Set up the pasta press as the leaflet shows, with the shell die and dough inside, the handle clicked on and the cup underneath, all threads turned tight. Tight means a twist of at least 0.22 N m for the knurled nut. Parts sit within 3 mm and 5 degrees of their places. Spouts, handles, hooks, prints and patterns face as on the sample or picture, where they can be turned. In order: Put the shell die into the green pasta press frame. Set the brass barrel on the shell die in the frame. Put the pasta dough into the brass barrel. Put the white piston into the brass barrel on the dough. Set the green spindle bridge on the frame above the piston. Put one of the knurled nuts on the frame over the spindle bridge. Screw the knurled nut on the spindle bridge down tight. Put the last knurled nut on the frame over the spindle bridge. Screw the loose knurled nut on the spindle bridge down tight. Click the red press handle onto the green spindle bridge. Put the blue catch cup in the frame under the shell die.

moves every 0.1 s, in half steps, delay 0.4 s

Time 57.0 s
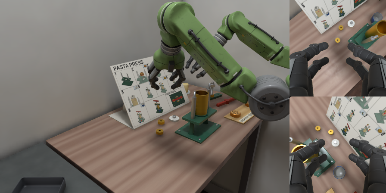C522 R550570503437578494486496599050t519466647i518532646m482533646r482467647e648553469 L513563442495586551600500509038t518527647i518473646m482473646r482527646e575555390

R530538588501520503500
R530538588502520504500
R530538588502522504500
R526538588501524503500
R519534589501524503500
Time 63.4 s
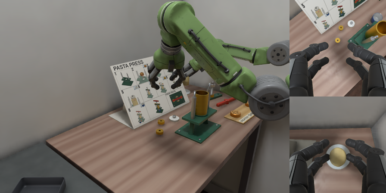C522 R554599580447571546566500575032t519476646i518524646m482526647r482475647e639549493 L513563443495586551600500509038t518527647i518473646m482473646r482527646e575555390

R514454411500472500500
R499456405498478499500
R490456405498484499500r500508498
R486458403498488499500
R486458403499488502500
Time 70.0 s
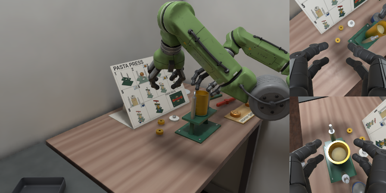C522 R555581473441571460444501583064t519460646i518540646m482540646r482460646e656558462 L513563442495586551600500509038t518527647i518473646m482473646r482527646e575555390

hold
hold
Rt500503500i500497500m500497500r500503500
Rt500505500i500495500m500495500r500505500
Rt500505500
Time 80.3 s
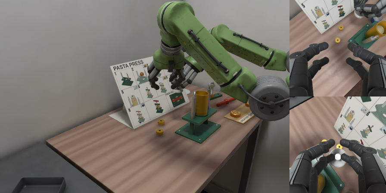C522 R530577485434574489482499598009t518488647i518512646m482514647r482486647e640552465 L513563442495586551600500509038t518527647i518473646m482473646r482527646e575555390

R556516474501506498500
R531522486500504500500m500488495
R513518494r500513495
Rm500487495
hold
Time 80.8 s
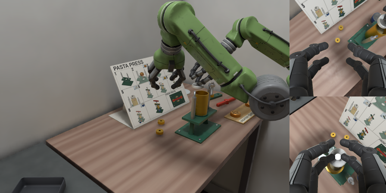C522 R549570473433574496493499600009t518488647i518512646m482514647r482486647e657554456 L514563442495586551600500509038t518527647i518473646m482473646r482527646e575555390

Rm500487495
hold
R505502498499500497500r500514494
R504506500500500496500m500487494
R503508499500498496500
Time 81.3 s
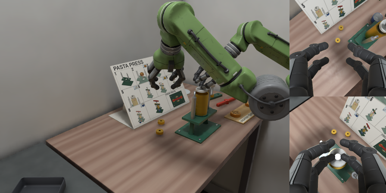C522 R551573472433574497494499600009t518488647i518512646m482514647r482486647e662556454 L513563442495586551600500509038t518527647i518473646m482473646r482527646e575555390

R503510499m500486494
R503512499r500514494
R503512499
R503508499r500515494
Rm500485494
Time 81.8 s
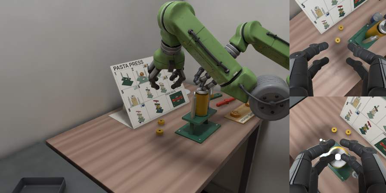C522 R551575472435576496493499600009t518488647i518512646m482514647r482486647e661556454 L513563442495586551600500509038t518527647i518473646m482473646r482527646e575555390

hold
R504504500
hold
R504502500t500497500i500503500m500487494r500512494
Rt500491500i500509500m500494495r500506495
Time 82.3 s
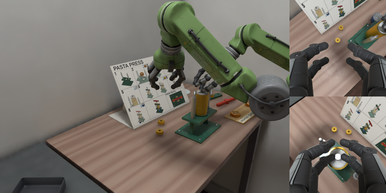C522 R551577472435576496493499600009t518488647i518512646m482514647r482487647e662556454 L513563442495586551600500509038t518527647i518473646m482473646r482527646e575555390

Rm500496495r500504495
Rm500497496r500503496
Rm500498498r500502498
Rm500499499r500501499
Rm500500501r500499500
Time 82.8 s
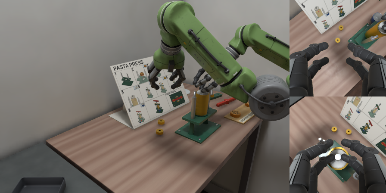C522 R551577472435576496493499600019t518482647i518517646m482514645r482486645e662556454 L513563442495586551600500509038t518527647i518473646m482473646r482527646e575555390

Rm500501501
Rm500503502r500497502
Rm500505502r500495503
Rm500505502r500495502
Rt500498500i500502500m500506501r500494501
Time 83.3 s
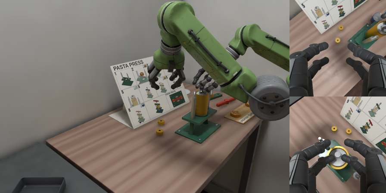C522 R551577472435576496493499600026t518479647i518521646m482515644r482485644e662556454 L513563442495586551600500509038t518527647i518473646m482473646r482527646e575555390

hold
Ri500502500
hold
hold
hold
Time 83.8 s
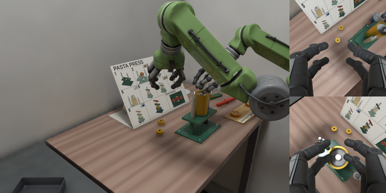C522 R551577472435576496493499600028t518478647i518522646m482521646r482479646e662556454 L513563442495586551600500509038t518527647i518473646m482473646r482527646e575555390

R505486516501498494500t500495500i500505500m500505500r500495500
R506470538502492488500
R507456557504488484500
R508448571506486481500m500502500
R512448580508484477500
R518456586508482477500
R530484586507484479500
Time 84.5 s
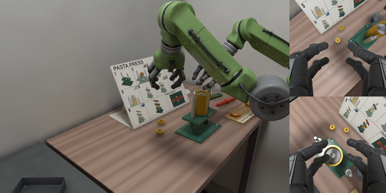C522 R552573477440580495489498599039t518472647i518527647m482527647r482473646e658554456 L513563442495586551600500509038t518527647i518473646m482473646r482527646e575555390

R539514584508488482500
R544534580506488485500
R546540577505490487500
R547544575505490487500
R547544575506490485500e496508532
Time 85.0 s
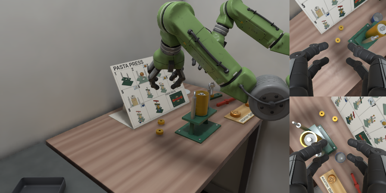C522 R557565500458591493474495596040t518472647i518528647m482528647r482472646e645540468 L513563442495586551600500509038t518527647i518473646m482473646r482527646e575555390

R547544575506490485500e494510535 Le496500502
R544542576506490485500
R543542575506490485500
R542542577507488483500
R542542579508486482500
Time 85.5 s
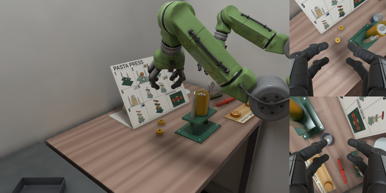C522 R570577521472596493463496593040t518472647i518528647m482528647r482472646e645540477 L513563442495586551600500509038t518527647i518473646m482473646r482527646e575555390

R541540578508486482500
R538540575508486482500
R535538568508488482500
R525534549507492488500
R516528528506494494500
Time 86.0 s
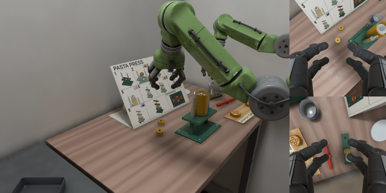C522 R582589543488599495451498587040t518472647i518528647m482528647r482472646e642540488 L513563442495586551600500509038t518527647i518473646m482473646r482527646e575555390

R508514509
R503502499503500499500
R501498498
hold
hold
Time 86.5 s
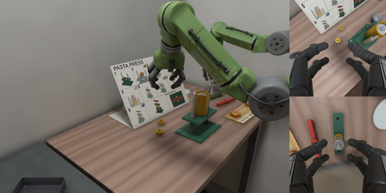C522 R590599557500600499444501583040t518472647i518528647m482528647r482472646e639540497 L513563443495586551600500509038t518527647i518473646m482473646r482527646e575555390

hold
R501500498
R499500497
hold
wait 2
R504520498
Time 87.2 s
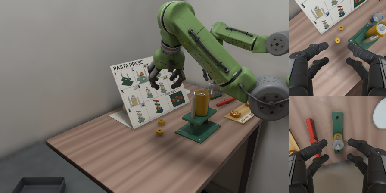C522 R589599557501600500444500583040t518472647i518528647m482528647r482472646e639540497 L513563443495586551600500509038t518527647i518473646m482473646r482527646e575555390

R503546499
R503566499
R501574498
R501570498
R501558498e497504505
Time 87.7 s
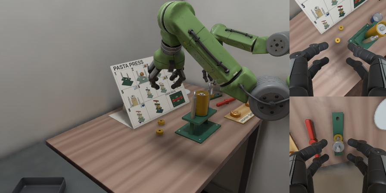C522 R589603557501600500444501583040t518472647i518528647m482528647r482472646e638541497 L513563442495586551600500509038t518527647i518473646m482473646r482527646e575555390

R503544499
R504530498
R503514499
hold
hold
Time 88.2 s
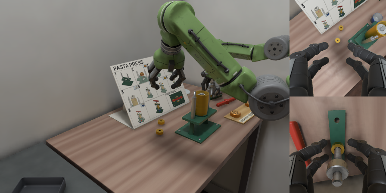C522 R589621557501600499444501583040t518472647i518528647m482528647r482472646e638545498 L513563443495586551600500509038t518527647i518473646m482473646r482527646e575555390

Rt500503500i500498500m500497500r500502500
Rt500505500i500495500m500495500r500505500
R502498497t500505500
Rt500505500i500495500m500495500r500505500
Rt500505500i500495500m500499500r500505500
Rt500501500i500501500r500505500
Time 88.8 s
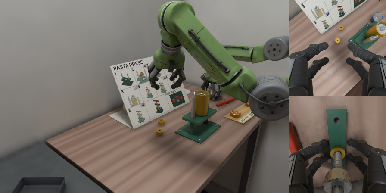C522 R589624557500600500444500583038t518473647i518527646m482527647r482473646e638546499 L513563442495586551600500509038t518527647i518473646m482473646r482527646e575555390

Rt500507497i500490497m500489497r500509497
Rt500522490i500469486m500468486r500529487
Rt500533482i500453472m500453472r500544473
Rt500536479i500450467m500450467r500547468
Rt500535480i500451468m500451468r500547469
R501488498
R501478498
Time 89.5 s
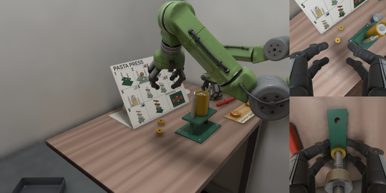C522 R589624557500600500444500583028t518479646i518523646m482523646r482479646e638546498 L513563442495586551600500509038t518527647i518473646m482473646r482527646e575555390

R500460500
R501450498
R503446499
R503454499
R501472498
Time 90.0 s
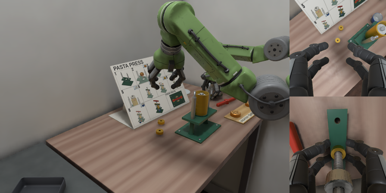C522 R589622557501600500444501583026t518480646i518522646m482522646r482480646e638546498 L513563443495586551600500509038t518527647i518473646m482473646r482527646e575555390

hold
hold
R503494499
hold
hold
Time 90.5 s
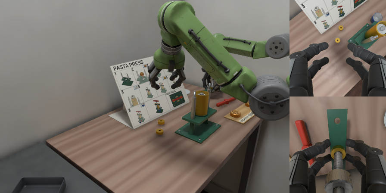C522 R589613557500600500444500583026t518480646i518522646m482522646r482480646e639543497 L514563442495586551600500509038t518527647i518473646m482473646r482527646e575555389

hold
R504492498
hold
R502494497
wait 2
R494476490500496500500
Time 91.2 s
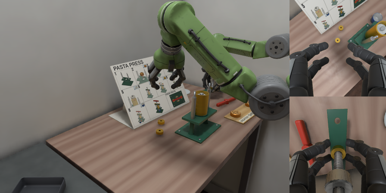C522 R589613557501600500444500583026t518480646i518522646m482522646r482480646e639543497 L513563443495586551600500509038t518527647i518473646m482473646r482527646e575555390

R483456481500494500500
R469438466501492503500
R461432450499490502500
R459432438500490500500
R463438428500492500500
R467444421500494500500
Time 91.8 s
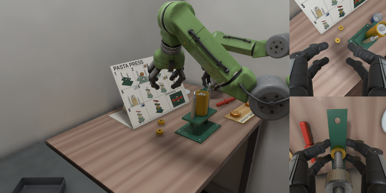C522 R588608555501600500442500581026t518480646i518522646m482522646r482480646e638542496 L513563443495586551600500509038t518527647i518473646m482473646r482527646e575555390

R469448416498496499500
R471452413498496499500
R471452413e489488462
R470452412500496500500
R470452412
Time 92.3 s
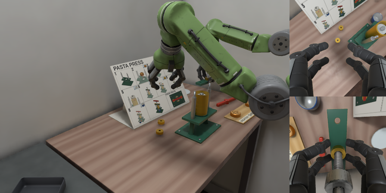C522 R577592538500600501436499577026t518480646i518522646m482522646r482480646e635537487 L513563443495586551600500509038t518527647i518473646m482473646r482527646e575555390

R471454413498496499500
R471454413
R471454413497496501500
R471456413497496501500
R475464410500494500500
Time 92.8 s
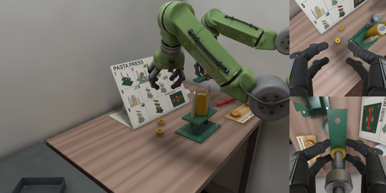C522 R568580515500600501433499574026t518480646i518522646m482522646r482480646e634533476 L513563442495586551600500509038t518527647i518473646m482473646r482527646e575555390

R477474407500492500500
R481490409498490499500
R484500415499490502500e487508470 Le497498501
R491512439499492502500e492516477
R497518469
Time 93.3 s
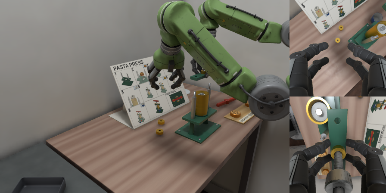C522 R559570491500600501430499571026t518480646i518522646m482522646r482480646e631526466 L513563442495586551600500509038t518527647i518473646m482473646r482527646e575555390

R500510488
hold
hold
R504494500
hold
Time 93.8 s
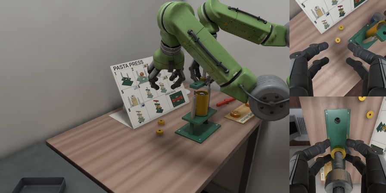C522 R554572472500600501425500566026t518480646i518522646m482522646r482480646e629527458 L513563442495586551600500509038t518527647i518473646m482473646r482527646e575555390

hold
hold
R505496503
hold
R504494500
hold
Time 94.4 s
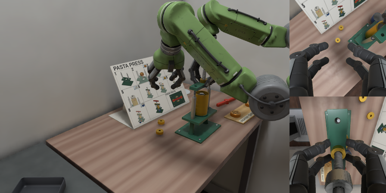C522 R554573471500600500425500566026t518480646i518522646m482522646r482480646e629527458 L513563442495586551600500509038t518527647i518473646m482473646r482527646e575555390

hold
R503504499500498500500
R502512501
R502514501
R502512501
R503514499
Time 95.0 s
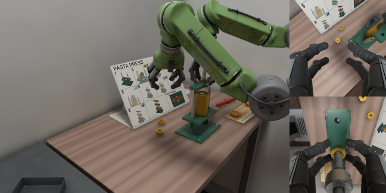C522 R555573472500600500425500566026t518480646i518522646m482522646r482480646e629528458 L513563442495586551600500509038t518527647i518473646m482473646r482527646e575555390

R503512499
R504512500
R504512500
hold
hold
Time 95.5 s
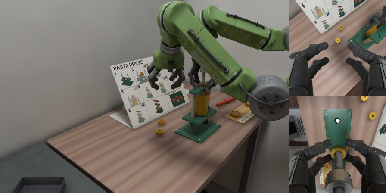C522 R554578472500600500424500565026t518480646i518522646m482522646r482480646e629530459 L513563442495586551600500509038t518527647i518473646m482473646r482527646e575555390

Rt500534482
hold
R504498500t500527488i500460479m500460479r500538479
Rt500510497i500485495m500485495r500514495
Rt500499500i500500501m500500501r500500501
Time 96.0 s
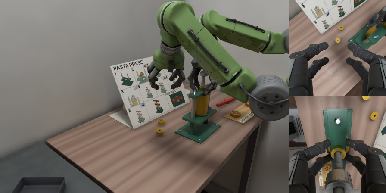C522 R554581472500600500424500565026t519480646i518522646m482522646r482480646e629532458 L513563442495586551600500509038t518527647i518473646m482473646r482527646e575555390

Rt500499500i500501500m500501500r500499500
Rt500499500i500501500m500501500r500499500
R503500499t500499499i500501499m500501499r500499499
Rt500497499i500503499m500503499r500497499
Rt500497499
Rt500498500i500502500m500502500r500497500
Rt500498501r500497501
Rt500498501
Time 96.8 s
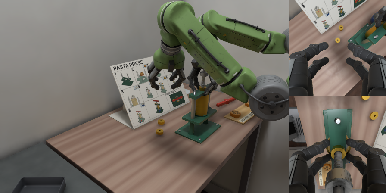C522 R554581472500600500424500566032t519477646i518525646m482525646r482477646e629532458 L513563442495586551600500509038t518527647i518473646m482473646r482527646e575555390

hold
Rr500499500
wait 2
R504478500
R504454500
R503434499t500499500
R502426501500502500500t500500501r500501500
R502426504499506502500r500500501
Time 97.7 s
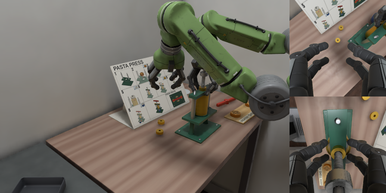C522 R554581472500600500424500566039t519473646i518528646m482528646r482472646e629532458 L513563442495586551600500509038t518527647i518473646m482473646r482527646e575555390

R503428506497510505500r500500501
R503432511494518510500r500499500
R504436514495526513500t500500499r500500499
R505442512494530515500
R506452501491530516500
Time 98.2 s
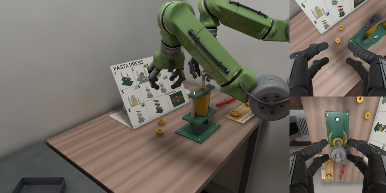C522 R554565472499600500426499567039t519472647i518528646m482528646r482473647e629522459 L513563442495586551600500509038t518527647i518473646m482473646r482527646e575555390

R514474476491530516500
R524496449493530517500
R529514429493530517500
R534526420493532517500
R539542430491532516500
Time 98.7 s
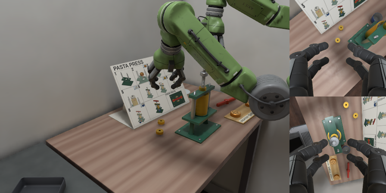C522 R554548474486599496444495583039t519473646i518528646m482528646r482472646e633515460 L513563442495586551600500509038t518527647i518473646m482473646r482527646e575555390

R547556449491530516500
R554572469491530516500
R557582484491530516500
R557584493492526514500
R550580496495522513500
